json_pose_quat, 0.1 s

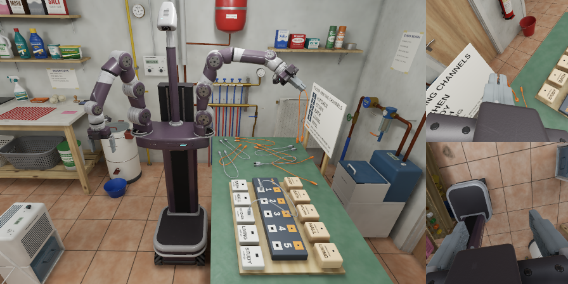R 284 -324 195, 0 0 -100, 0 -100 0, 94. L 193 671 504, 51 69 -52, 49 -72 -48, 2. Base. Camera 1330 242 823, -88 0 -48, -1 100 1
{"right": {"position": [0.284, -0.324, 0.195], "rotation": [0.001, 1.000, 0.000, 0.001], "gripper": 0.094}, "left": {"position": [0.193, 0.671, 0.504], "rotation": [0.341, -0.858, -0.146, -0.355], "gripper": 0.002}, "base": [0.000, 0.000, 0.000]}

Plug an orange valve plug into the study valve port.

{"right": {"rotation": [0.000, 1.000, 0.000, 0.001]}, "left": {"position": [0.213, 0.648, 0.473], "rotation": [0.268, -0.861, -0.256, -0.350], "gripper": 0.000}}
